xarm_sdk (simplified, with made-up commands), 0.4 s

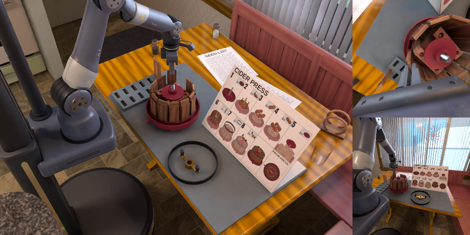R 506 96 935, 0 -1 -100, -42 -91 1, 7. Base. Camera -15 -916 1862, 32 60 -73, 88 -48 0
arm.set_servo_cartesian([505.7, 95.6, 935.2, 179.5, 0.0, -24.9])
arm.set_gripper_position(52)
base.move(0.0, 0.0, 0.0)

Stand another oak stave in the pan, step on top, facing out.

arm.set_servo_cartesian([505.7, 95.4, 925.2, 179.5, 0.0, -25.1])
arm.set_gripper_position(0)
base.move(-0.2, 0.0, 0.0)
